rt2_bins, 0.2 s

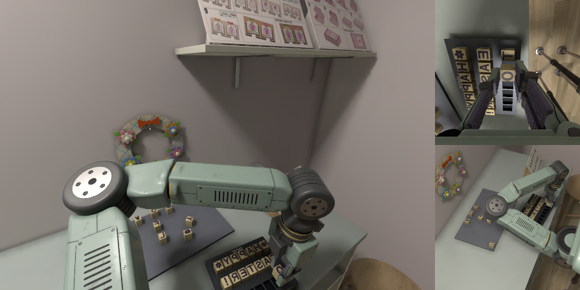R 394 -326 73, 7 -1 -100, -99 12 -7, 23. Base. Camera 235 -48 532, 78 -48 -41, -52 -85 0

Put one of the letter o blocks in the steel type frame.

0 128 128 120 128 128 126 255 128 128 128
